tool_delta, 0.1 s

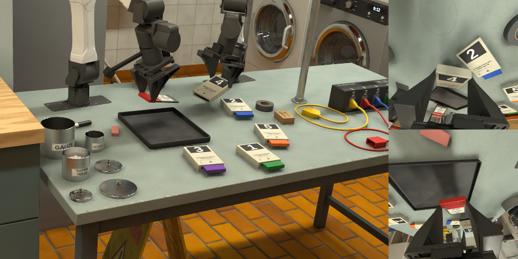R -70 616 1707, 26 93 27, -63 -5 77, 53. L 150 630 1940, -22 97 -14, 77 9 -64, 70. Camera 714, 4 38 92, 100 -10 0

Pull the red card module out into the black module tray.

R500497500505499506490 L491505498494496494490
